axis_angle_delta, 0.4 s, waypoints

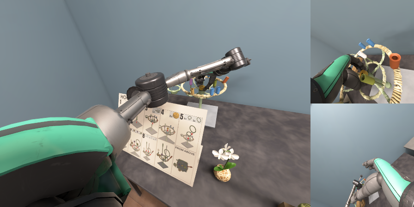R 471 -223 535, 12 99 4, 99 -12 -5, 96, tips 15 -12 123, 21 106 124, 4 106 125, -13 107 122, -28 104 102. L 685 332 202, -7 24 -97, -40 -89 -20, 25, tips 15 -27 125, 24 -67 125, 6 -67 126, -10 -40 66, -21 -39 59. Base. Head 48 28. Camera 152 68 521, 48 66 -57, 73 -67 -15

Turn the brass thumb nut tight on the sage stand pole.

right position: 0.0 0.0 0.0
left position: 0.1 0.1 0.0; rotation: 0.00 0.01 -1.00 26.6; gripper: 0.8; thumb: 0.0 -1.2 -0.3; index: -0.1 0.4 -0.1; middle: 0.0 0.6 -0.2; ring: 0.0 0.0 -0.3; little: 0.1 -0.1 -0.2
base: 0.0 0.0 0.0
head: -0.1 0.0
